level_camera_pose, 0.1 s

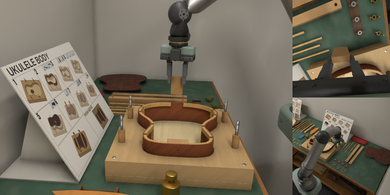R 109 258 1000, 0 100 1, 95 0 -33, 39. Base. Camera 398, 0 31 95, 100 -1 0
R527565500500600501595500467039 B500500500

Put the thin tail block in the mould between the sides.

R526556487500600501597500475029
